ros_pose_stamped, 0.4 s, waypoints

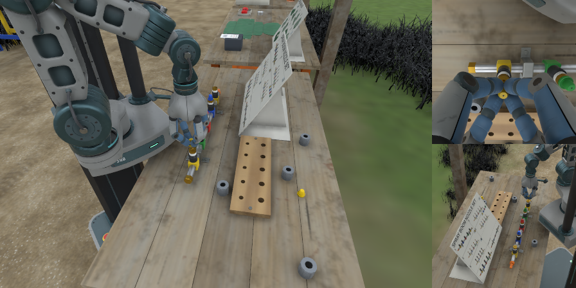R 284 170 132, 0 0 -100, 5 100 0, 9, tips 0 -14 157, 13 0 158, 0 14 158, -15 0 157. Base. Camera 776 -108 588, -61 46 -65, 61 79 -2
pose: {position: {x: 0.2844, y: 0.1701, z: 0.1321}, orientation: {x: -0.023, y: -1.000, z: 0.002, w: 0.001}}
gripper: {position: 0.0091}
thumb: {thumb_x: 0.0000, thumb_y: -0.0143, thumb_z: 0.1573}
index: {index_x: 0.0134, index_y: 0.0000, index_z: 0.1576}
middle: {middle_x: 0.0000, middle_y: 0.0137, middle_z: 0.1577}
ring: {ring_x: -0.0149, ring_y: 0.0000, ring_z: 0.1574}
base: {forward: 0.0000, left: 0.0000, turn_left: 0.000}

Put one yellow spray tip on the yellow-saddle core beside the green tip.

pose: {position: {x: 0.2843, y: 0.1700, z: 0.1123}, orientation: {x: -0.023, y: -1.000, z: 0.001, w: 0.000}}
gripper: {position: 0.0000}
thumb: {thumb_x: 0.0000, thumb_y: -0.0066, thumb_z: 0.1534}
index: {index_x: 0.0017, index_y: 0.0000, index_z: 0.1515}
middle: {middle_x: 0.0000, middle_y: 0.0011, middle_z: 0.1512}
ring: {ring_x: -0.0033, ring_y: 0.0000, ring_z: 0.1514}
base: {forward: 0.0001, left: 0.0000, turn_left: 0.000}
